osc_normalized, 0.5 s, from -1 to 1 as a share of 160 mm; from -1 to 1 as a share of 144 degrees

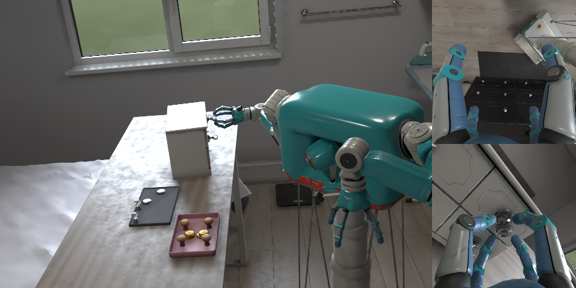R -131 -812 178, 78 -63 1, -63 -78 6, 36, tips 0 -25 123, 25 0 124, 0 25 123, -24 0 123. L 373 254 275, -1 2 -100, 0 -100 -2, 126, tips 0 73 123, 73 0 123, 0 -73 123, -73 0 123. Base. Camera 1356 894 1065, -59 -69 -41, -72 68 -11

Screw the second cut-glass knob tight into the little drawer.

[0.001, 0.001, -0.002, -0.337, 0.275, -0.001, 0.57, 0.000, 0.025, -0.004, -0.028, 0.000, -0.007, 0.000, -0.025, -0.006, 0.019, 0.000, 0.000, 0.000, 0.000, 0.000, 0.000, 0.000, 0.000, -1.00, 0.000, 0.000, 0.000, 0.000, 0.000, 0.000, 0.000, 0.000, 0.000, 0.000, 0.000, 0.000, 0.000, 0.000, 0.000]
